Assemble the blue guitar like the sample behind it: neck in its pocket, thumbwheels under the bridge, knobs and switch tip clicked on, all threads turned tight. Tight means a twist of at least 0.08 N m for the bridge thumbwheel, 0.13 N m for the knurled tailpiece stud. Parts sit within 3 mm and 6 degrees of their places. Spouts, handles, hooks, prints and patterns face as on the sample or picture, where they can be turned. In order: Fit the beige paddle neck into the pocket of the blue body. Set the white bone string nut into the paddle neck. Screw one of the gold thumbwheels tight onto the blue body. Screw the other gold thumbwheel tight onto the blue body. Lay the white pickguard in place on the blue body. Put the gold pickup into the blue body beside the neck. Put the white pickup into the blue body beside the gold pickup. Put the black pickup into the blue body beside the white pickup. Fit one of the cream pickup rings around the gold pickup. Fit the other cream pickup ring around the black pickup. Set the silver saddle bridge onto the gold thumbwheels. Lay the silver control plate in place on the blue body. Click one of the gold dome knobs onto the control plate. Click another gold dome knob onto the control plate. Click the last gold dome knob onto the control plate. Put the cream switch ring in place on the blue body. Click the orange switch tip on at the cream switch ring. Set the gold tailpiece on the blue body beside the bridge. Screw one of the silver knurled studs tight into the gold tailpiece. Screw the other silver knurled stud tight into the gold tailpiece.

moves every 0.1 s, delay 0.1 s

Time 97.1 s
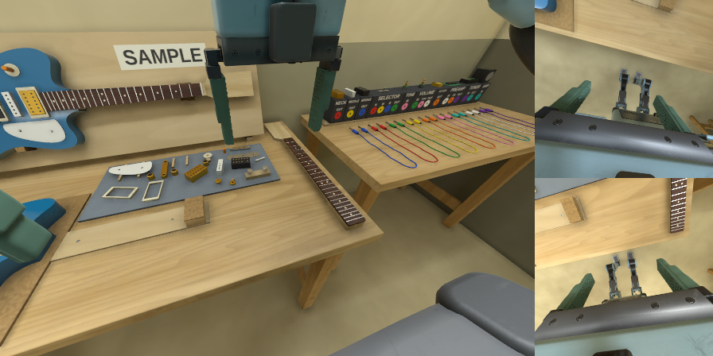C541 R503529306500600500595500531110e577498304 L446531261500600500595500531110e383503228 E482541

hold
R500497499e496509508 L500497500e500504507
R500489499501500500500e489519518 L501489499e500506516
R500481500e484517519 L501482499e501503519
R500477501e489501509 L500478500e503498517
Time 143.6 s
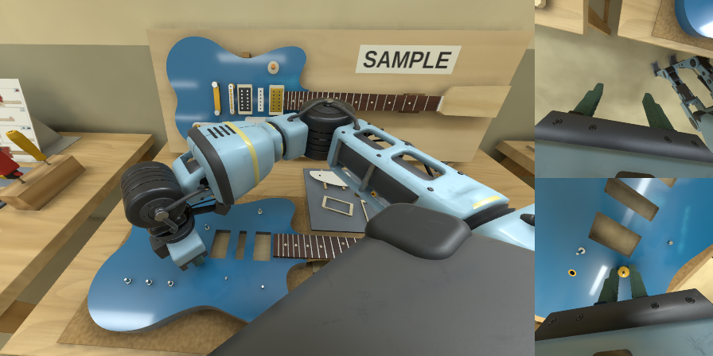C545 R461603290499600500553500415019e528546330 L386572227500600500600500493069e379541155 E468545

R501502501500559499500
R501502501500559499500
R501502501500559499500
R501502501500559499500e500499500
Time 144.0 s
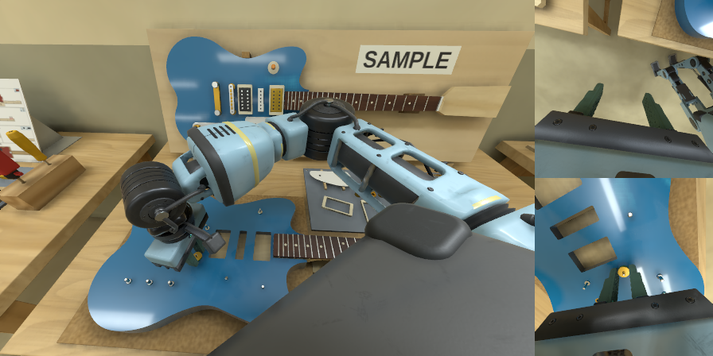C545 R461603291499600500469500405019e528546330 L386572227500600500600500493069e379541155 E468545

R501502501500559499500
R501502501500559499500
R501502500500558499500
R501502500500558499500
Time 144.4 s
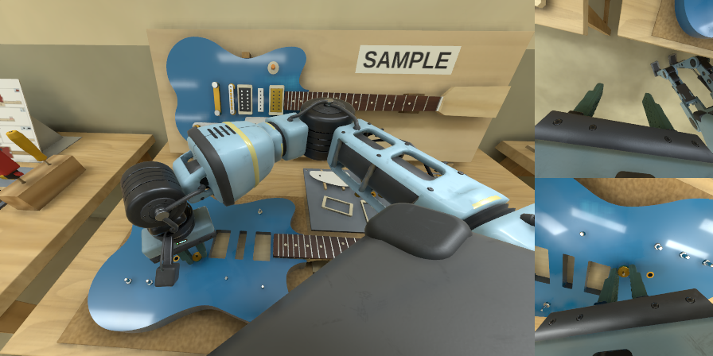C545 R461603291500600500407499462019e528546330 L386572227500600500600500493069e379541155 E468545

R501502500500559499500e500499500
R501502500500559499500
R501502500500555499500
R501502500500535499500
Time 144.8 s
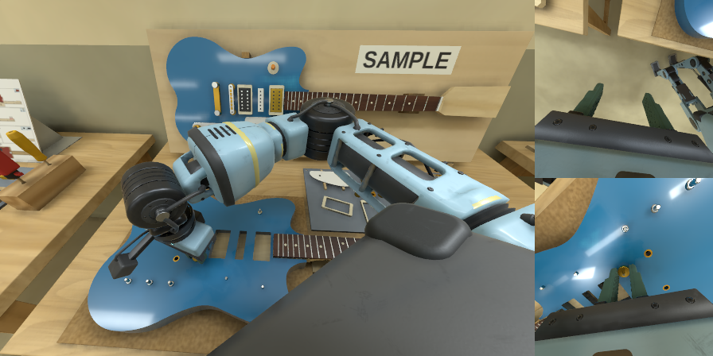C545 R461604291499600500411499546019e529546330 L386572227500600500600500493069e379541155 E468545

hold
hold
hold
R500502500500500499510
R500502500500500499506
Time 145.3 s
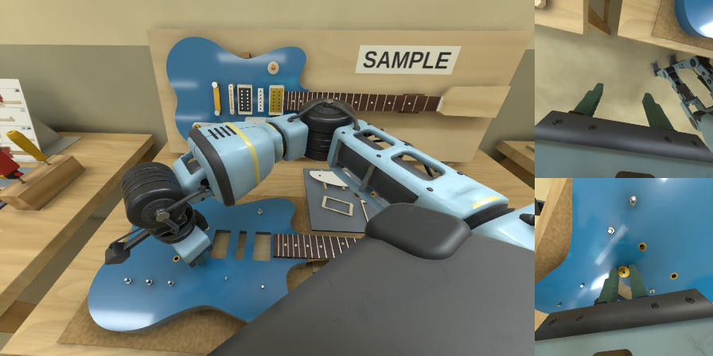C545 R461604291499600500422499563019e529547330 L386572227500600500600500493069e379541155 E468545

hold
hold
R501500500500487500500
R500500500500463500500
